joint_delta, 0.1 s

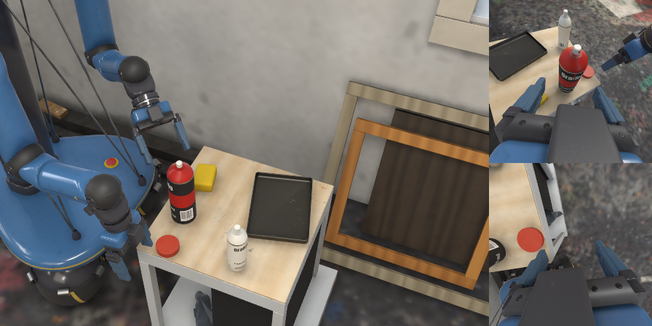R joints 16 4 111 3 -104 -15, 479 -314 552, 21 0 -98, 0 -100 0, 94. L joints -38 -7 129 0 -69 0, 440 -64 658, 62 -48 -62, -61 -79 0, 94. Torso joints 363. Camera 1005 -953 1709, -26 64 -72, 92 38 1

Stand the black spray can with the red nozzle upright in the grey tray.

L499523453499524501500
